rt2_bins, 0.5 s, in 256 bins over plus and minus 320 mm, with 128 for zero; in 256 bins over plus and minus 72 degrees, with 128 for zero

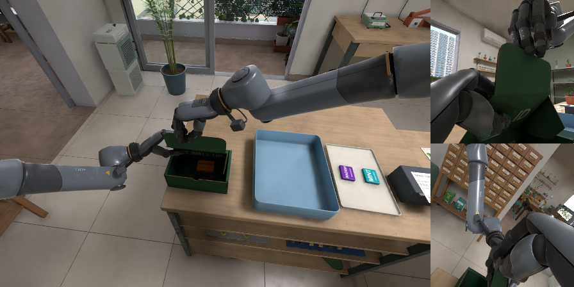R 497 84 1040, -3 28 -96, 14 95 27, 0, tips 17 40 123, 24 52 124, 6 50 124, -13 51 121. L 550 110 928, -5 -90 -44, -64 37 -67, 5, tips 16 -41 122, 25 -63 125, 6 -62 123, -14 -59 120. Base. Head 0 49. Camera 128 1 1438, 66 0 -75, 0 -100 0

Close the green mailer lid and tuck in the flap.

0 127 128 137 128 128 128 255 128 128 128 128 128 128 128 128 128 128 128 128 128 128 128 128 128 128 255 128 128 128 128 128 128 128 128 128 128 128 128 128 128 128 128 128
